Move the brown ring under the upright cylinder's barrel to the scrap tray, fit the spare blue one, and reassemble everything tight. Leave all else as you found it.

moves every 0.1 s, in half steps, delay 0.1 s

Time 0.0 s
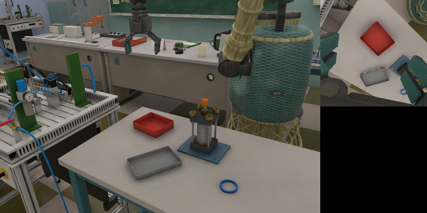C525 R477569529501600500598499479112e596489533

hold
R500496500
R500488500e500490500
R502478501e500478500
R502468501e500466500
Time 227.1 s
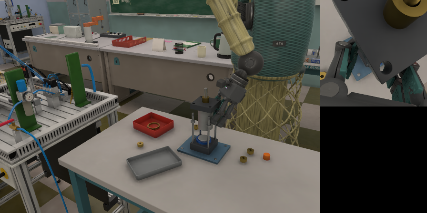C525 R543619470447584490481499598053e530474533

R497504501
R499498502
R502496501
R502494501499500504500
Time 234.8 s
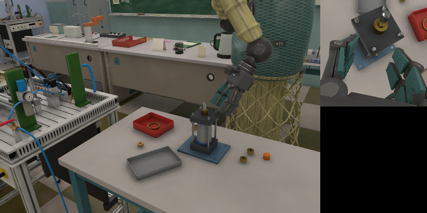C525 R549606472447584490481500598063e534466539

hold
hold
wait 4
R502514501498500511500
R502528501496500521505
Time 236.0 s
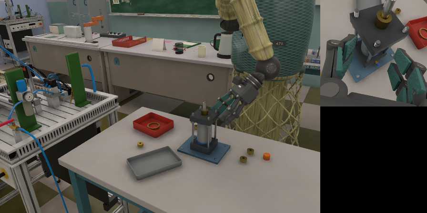C525 R549618472423562485481500598068e558474519

R496546499491500547500e614582417
R489542498490500548500e607592424
R485538497492500549500e599600433
R485536497493500548500e591606442
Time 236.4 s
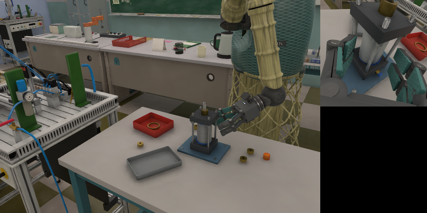C525 R547626472408535482481500598068e575488506

R483534496490500544500e577606452
R479532496491500539500e556602462
R476524496495500526500e527570477
R473516497500498512500e502536489
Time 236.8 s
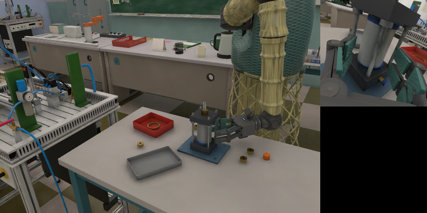C525 R543634471402505481481500598068e592510496

R478506497
R487504498500500500495
hold
hold
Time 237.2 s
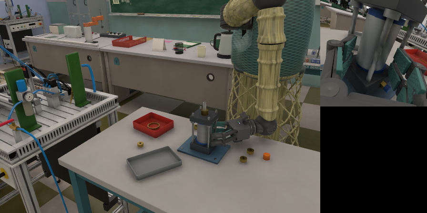C525 R539635470402502481480500598063e591515495

hold
R499500502500500500494
R500500500
hold
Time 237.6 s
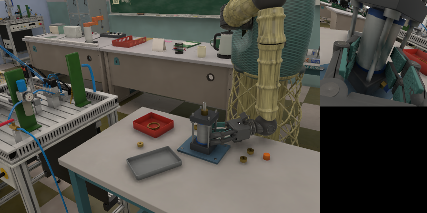C525 R539635470402502481481500598057e591515495

hold
hold
R500500500500500500497
R501500498
hold
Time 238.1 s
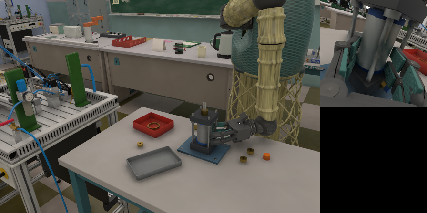C525 R539635470402502481481500598054e591515495

hold
R499500497500500500508
R501498496
R500498493
R501500496
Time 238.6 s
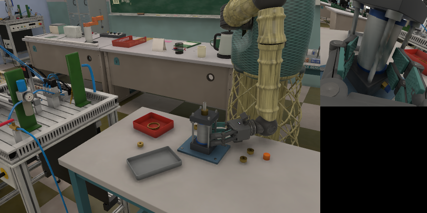C525 R539635469402502481481500598063e591515495

R501500498
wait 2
R498500503500498500509
R497500508
R500500507
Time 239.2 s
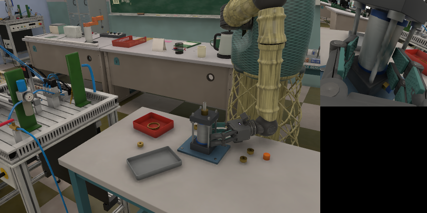C525 R539635469402502481481499598063e592515495

R505498503
R513496502
R518494502
R519492503
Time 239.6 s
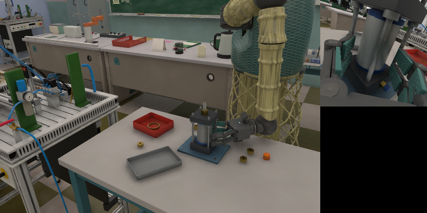C525 R540635470402502480480499598072e593515495

R517492504e502494501
R509496504e497498501
hold
hold
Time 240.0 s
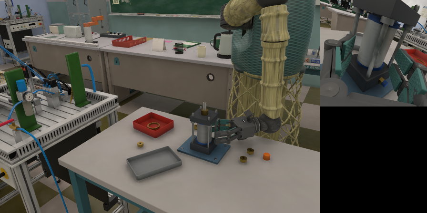C525 R543633471402502480480500598072e594513495

hold
R515490503
R532480506500500500497
R544472510
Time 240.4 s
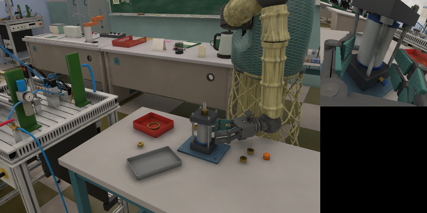C525 R545632471402502480480500598072e596511496

R549468513501498496500e518464512
R545468520504492483500e497434522
R532470528508484469497e471410534
R514476538512478460500e445398543
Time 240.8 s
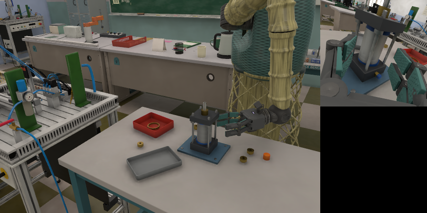C525 R555626475404511476475499597066e596498500

R496484543514476457496e422402549
R481494543516476458500e403412553
R474498540519476457497e386420561
R469500540520476458500
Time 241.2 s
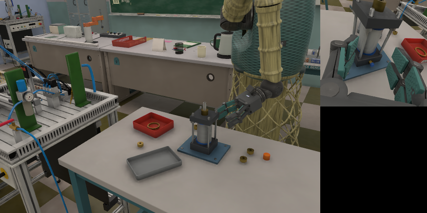C525 R555623483415539463460499592062e582483508

R468502539522476459497
R466504537525476462500
R467504536527476463496
R465504535528476461500
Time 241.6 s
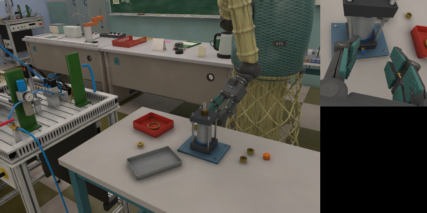C525 R547624492442571459442499581053e550466529

R464504536529476464497
R464506536532476466500
R468508534532476469497
R471508529532478473500
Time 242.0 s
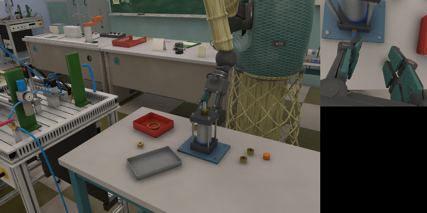C525 R540626500471591469427500569046e538457545

R474510528530480476500e591476471
R477512521526482479496e622494439
R478516519526484481500e639516416
R481518518527484484500e627536411
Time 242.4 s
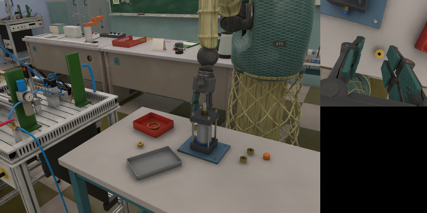C525 R534628506491599487417500556041e560456535

R487520513520488487500e581542431
R490524512513492492500e538538453
R493522510507496497500e509526475
R499516504
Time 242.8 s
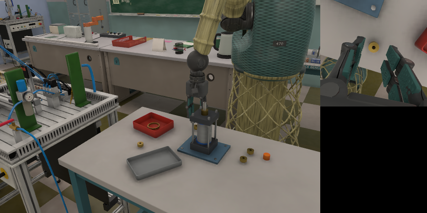C525 R531633509500600499413500550041e571463524

hold
R501500498500500500500
R500500500
hold
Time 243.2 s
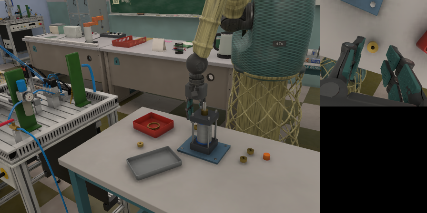C525 R531634509500600500413500549041e570464524

hold
Re489498505
Re475494512
Re468492515
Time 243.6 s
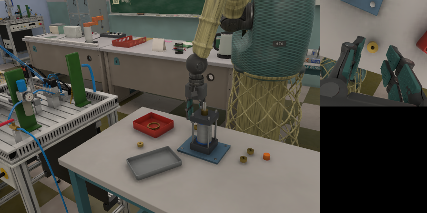C525 R531634509500600500413500549041e568463525

Re470494514
hold
hold
hold
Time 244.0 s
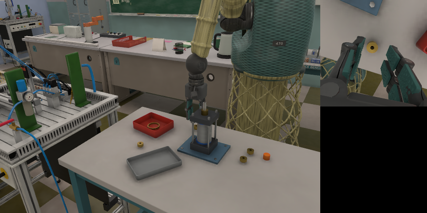C525 R531634509500600500413500549041e564462527

R502512501
R503528502
R504538501
R503538499
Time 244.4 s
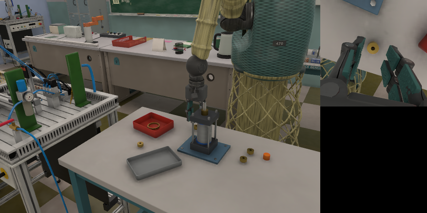C525 R531637509500600500413500549041e562464526

R502532501
R502524501
R502516501
R500510500
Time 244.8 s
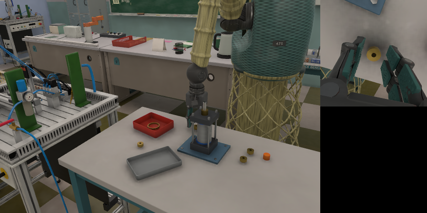C525 R532645509500600500413500549041e556470523

hold
hold
R500498500500500500469
hold
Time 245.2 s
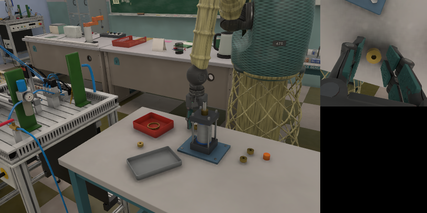C525 R531646509500600500413500549041e555471523

hold
hold
hold
hold
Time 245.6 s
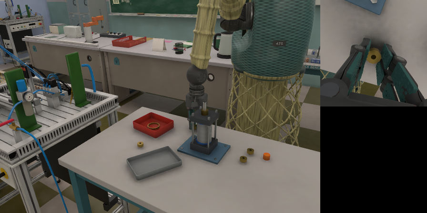C525 R531646509500600500413500549022e555471522

R500486500499502502500
R498472499496504502500
R494460498485512509500
R485458497475520517500
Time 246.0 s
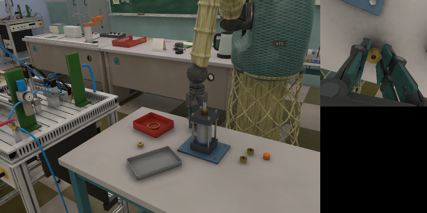C525 R531643509499600499414500550022e556468524

R478458497470524521500e379466605
R478462497470524524500e380486599
R484464495472524525500e402500580
R486468496476522522500e433506552
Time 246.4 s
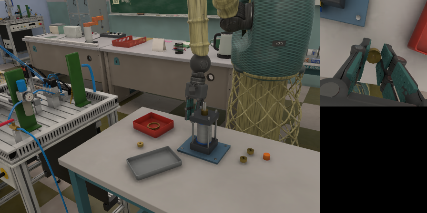C525 R527633508480595478425499566022e528461548

R488476497481516518500e460508529
R492484497487510513500e480508513
R497490498493508507500e491504506
R498494499497506505500
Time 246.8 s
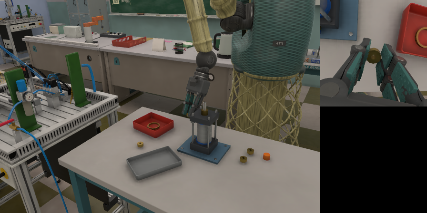C525 R524629507467589469432500573022e523462552

R500496500498502503500
hold
hold
R500500500
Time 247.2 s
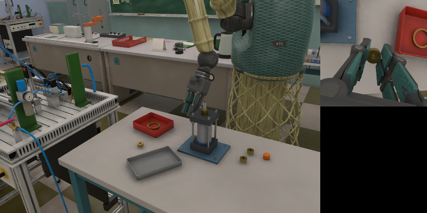C525 R524628507464588468434500575022e522463552

Re477508513
Re453518529
Re443526537
Re441528538
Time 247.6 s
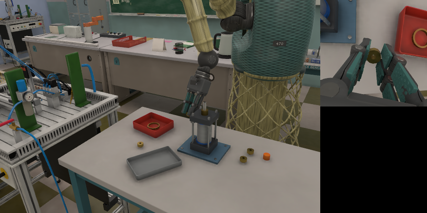C525 R524628507464588468434500575022e517464555

Re442532541
Re442534541
Re442538541
Re442540541
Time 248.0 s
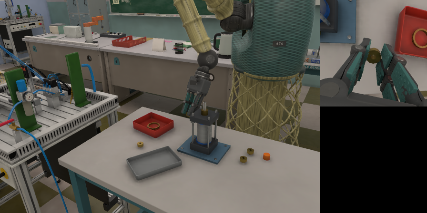C525 R524628507464588469434500575022e505471563

Re444544542
Re447546541
Re448550543
Re452552540
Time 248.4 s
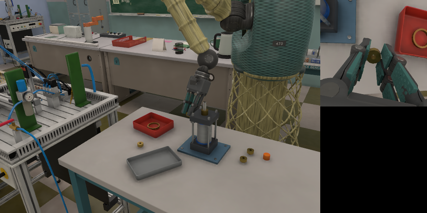C525 R524628507464588468434500575022e493480572

Re452554540
Re454556541
Re458558539
Re460560539
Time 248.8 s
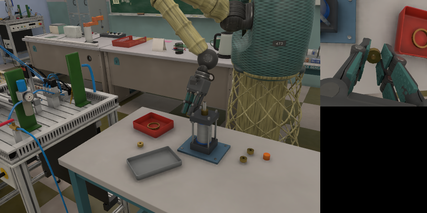C525 R524628507464588469434500575022e480495583

Re463560538
R502500501e468560534
Re472558532
R503500499e473558530
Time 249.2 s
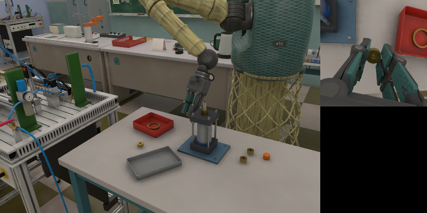C525 R524628507464588469434500575022e474504589

Re476558530
Re479556529
Re481552526
Re485550523
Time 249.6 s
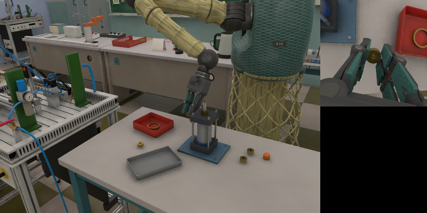C525 R524628507464588468434500575022e468519596

Re486548522
Re489546521
Re491540518
R503500499e491542518
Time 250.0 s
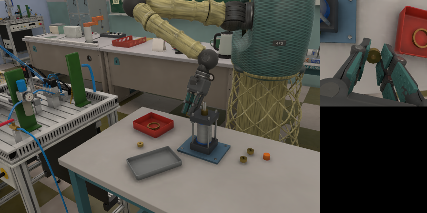C525 R524628507464588468434500575022e466529601

Re493538514
Re493534514
Re496536514
Re496534514
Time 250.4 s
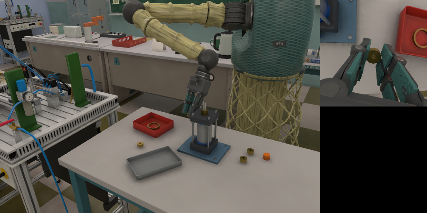C525 R524628507464588468434500575022e465535603

Re497532512
R503498499e496528509
Re496526509
Re496522509
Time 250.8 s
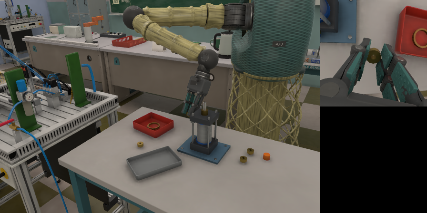C525 R524628507463588469434500575022e464543606

Re498526511
R502500501
R503500499
hold
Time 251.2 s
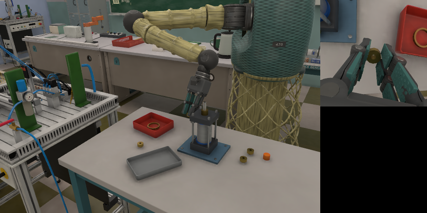C525 R524628507463588468434500575022e463547607

hold
hold
hold
R502500501501500498500
hold
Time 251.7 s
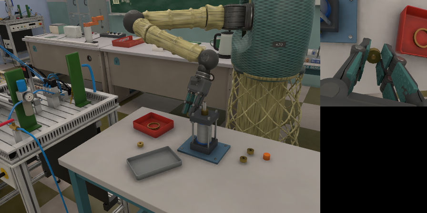C525 R524628507464588468434500575022e463546607

hold
hold
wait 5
R503484499
R501464498500496500500
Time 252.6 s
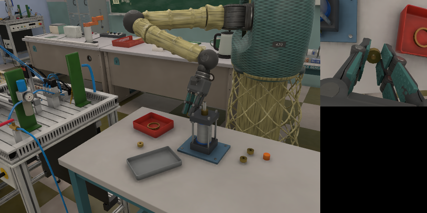C525 R524628507464588469434500575022e463546607

R504442493506480494500
R506426487512460489500
R508418477517444485500
R510418466522434485500
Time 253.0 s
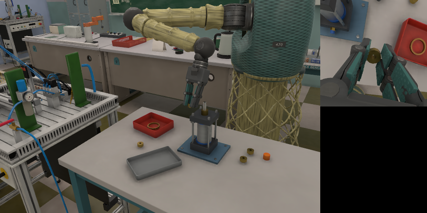C525 R525615505475591468420500560022e463544612

R515420452527428489500e502472475
R518424443530426491500e505464441
R520430437529426495500e513456415
R519436434529428500500e519454398
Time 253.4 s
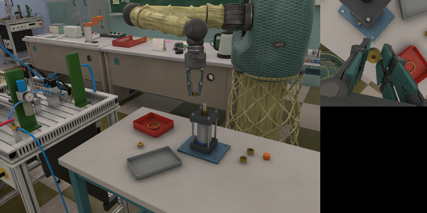C525 R528598495498598481401500510021e464538608

R517450437525434502500
R516468443519448503500
R511490462512466503500
R507510478507482504500
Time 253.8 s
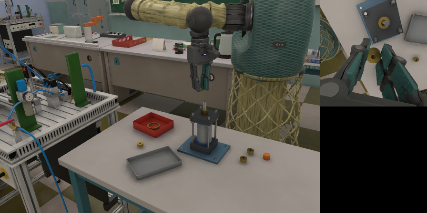C525 R532589481501600499406501465021e470527584

R504516491
R502512497500498500500
hold
hold
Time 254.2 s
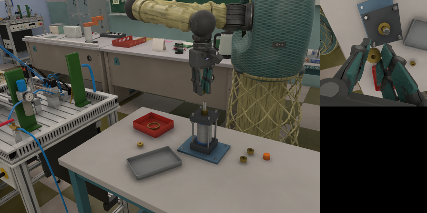C525 R532592480500600500408500461021e470527582

hold
R500512500
R499526502
R499536502
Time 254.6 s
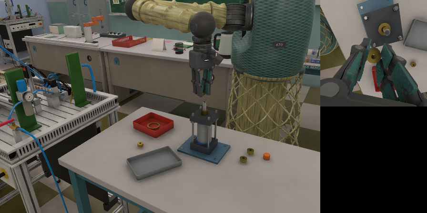C525 R532594480500600500408500461021e470528582

R499536502e497516501
R500530500e497514501
R500522500e498512499
R502514501
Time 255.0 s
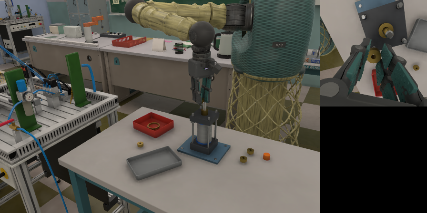C525 R531601480500600500408500461021e470531582

R502510501
R500510500500504500500
R500510500500508500500
R502508501500522500500
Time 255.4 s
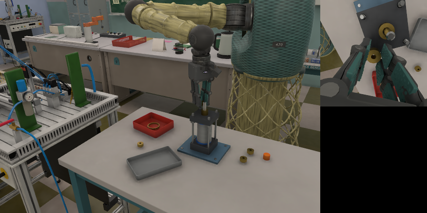C525 R531604480501600500407501463021e470532582

R502508501499540502500
R503508499499564502500e501500498
R503510499500584500500e502506494
R503508499500594500500e501504496
